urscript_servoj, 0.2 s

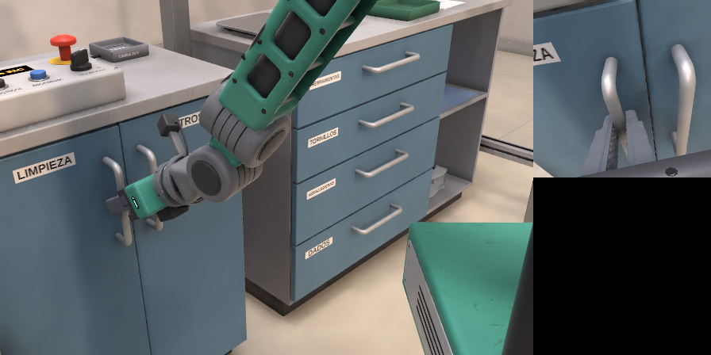R joints -57 36 37 78 3 -32 3, 450 567 557, 51 70 -50, 81 -59 0, 12. Torso joints 272. Camera -313 316 995, 89 2 -46, 2 -100 -1
servoj([-0.9932, 0.6352, 0.6491, 1.3620, 0.0584, -0.5541, 0.0595])
rq_move(228)
set_torso([0.272])

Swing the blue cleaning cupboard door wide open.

servoj([-1.0078, 0.5720, 0.6846, 1.4420, 0.0484, -0.6062, 0.0507])
rq_move(237)
